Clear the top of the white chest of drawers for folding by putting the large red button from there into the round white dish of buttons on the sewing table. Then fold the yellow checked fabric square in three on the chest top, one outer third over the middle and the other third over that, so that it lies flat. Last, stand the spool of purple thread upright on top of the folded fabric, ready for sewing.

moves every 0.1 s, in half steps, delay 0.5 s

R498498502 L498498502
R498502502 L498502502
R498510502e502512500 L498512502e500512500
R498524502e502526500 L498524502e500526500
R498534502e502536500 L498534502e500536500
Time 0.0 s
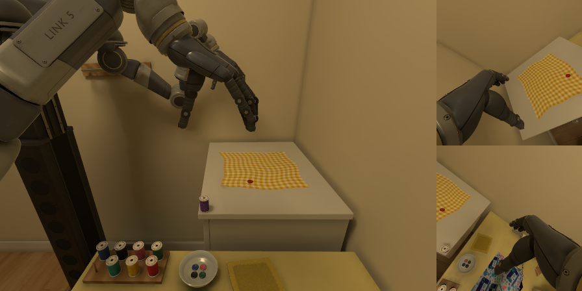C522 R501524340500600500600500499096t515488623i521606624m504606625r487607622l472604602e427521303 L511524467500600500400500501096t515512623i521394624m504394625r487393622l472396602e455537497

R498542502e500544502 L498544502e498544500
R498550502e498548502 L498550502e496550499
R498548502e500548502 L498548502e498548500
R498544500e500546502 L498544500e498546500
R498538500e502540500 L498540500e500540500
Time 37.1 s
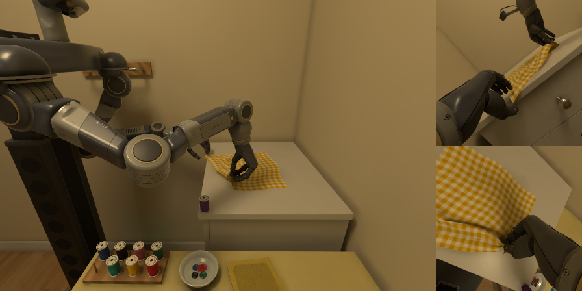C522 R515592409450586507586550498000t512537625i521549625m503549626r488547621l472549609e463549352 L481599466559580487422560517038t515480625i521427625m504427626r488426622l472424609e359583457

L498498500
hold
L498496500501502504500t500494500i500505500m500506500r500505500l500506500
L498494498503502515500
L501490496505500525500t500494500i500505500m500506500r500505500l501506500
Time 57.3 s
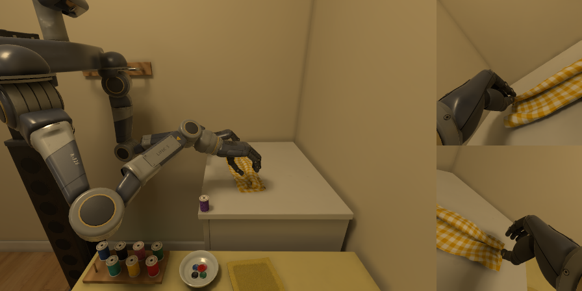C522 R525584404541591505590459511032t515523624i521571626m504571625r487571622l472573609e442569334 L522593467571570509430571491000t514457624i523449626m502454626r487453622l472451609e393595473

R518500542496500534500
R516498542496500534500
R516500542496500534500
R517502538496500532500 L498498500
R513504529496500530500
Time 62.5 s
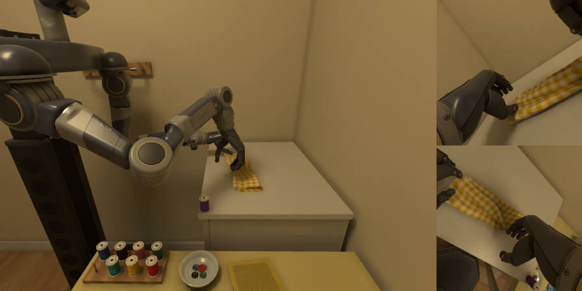C522 R508585419459591500591541499043t515519624i521577626m504578625r487578622l472580609e463552356 L518592466570571509429570491034t515478625i521429625m504429625r488430622l472428609e389594471

R527502509499524496500 L449446511499514524500
R525502507499522496500 L432452516499514524500
R521502506501518496500 L423464520500510522500
R511500504501510496500 L422470524499506518500
R502500500500504498500 L429474521499506516500
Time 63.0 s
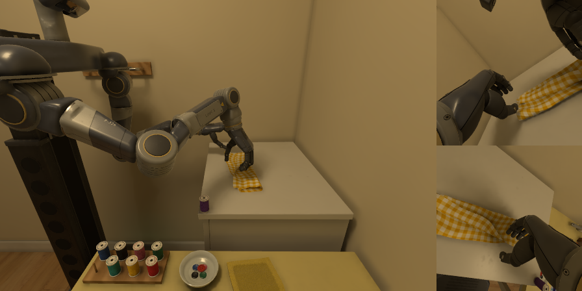C522 R516586421464593508590537479045t515517624i521577626m504578625r487578622l472580609e464550362 L512586466561579506421561493032t515477625i521430625m504429625r487429621l472427609e390595472

L444482516499504514500
L463488513500502510500
L480494506
hold
hold
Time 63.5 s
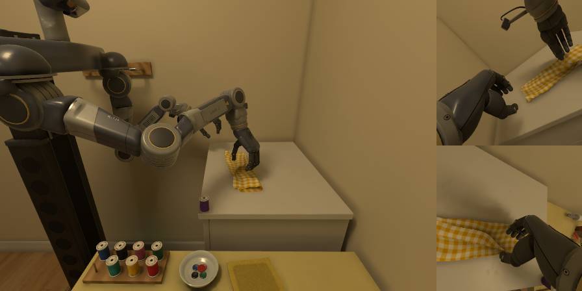C522 R522587424468594514587534464046t515517624i521577626m504578625r487578622l472580609e465547368 L492574471543590499410543502032t515477625i521430625m504430625r487429621l472427609e393595472

hold
R494508501
R491518502e498504498
R489524504
R489524506
R486520510
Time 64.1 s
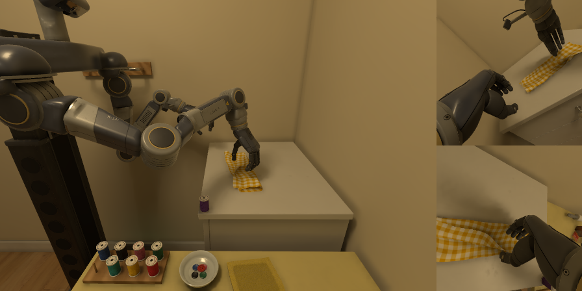C522 R522587424468594514586534464046t515517624i521577626m504578625r487578622l472580609e465547368 L485572473538593499407538504032t515477625i521430625m504430625r487429621l472427609e394595472

R483512515
R478506520
R475500524
R473498525
R470498529
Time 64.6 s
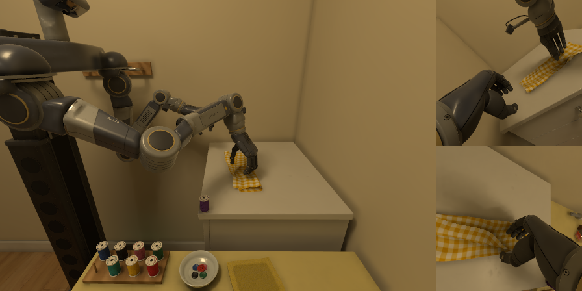C522 R521592425468594514586534463046t515517624i521577626m504578625r487578622l472580609e464550367 L485572473538593499407538503032t515477625i521430625m504430625r487429621l472427609e394595472

R470500531
R471498533
R473498534
R479498537
R485498538
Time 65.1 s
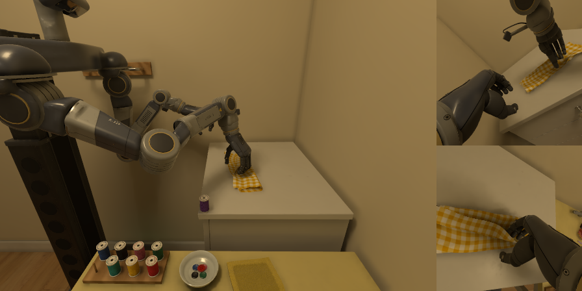C522 R516594430468594514587534464046t515517624i521577626m504578625r487578622l472580609e463552370 L485572473538593499407538503032t515477625i521430625m504430625r487429621l472427609e394595472

R489496535
R494498521
hold
hold
hold
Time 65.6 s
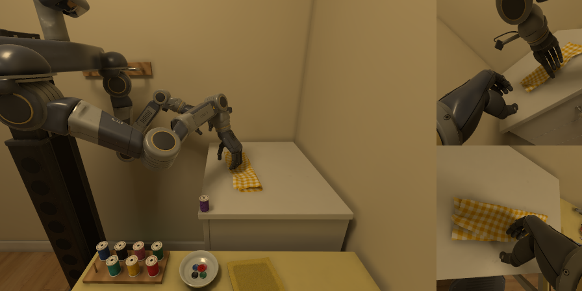C522 R509594439468594514586534463046t515517624i521577626m504578625r487578622l472580609e463552376 L485572473538593499407538503032t515477625i521430625m504430625r487429621l472427609e394595472

hold
R497474495e509484496
R498450489
R494436468498500498500
R486438446499498496500
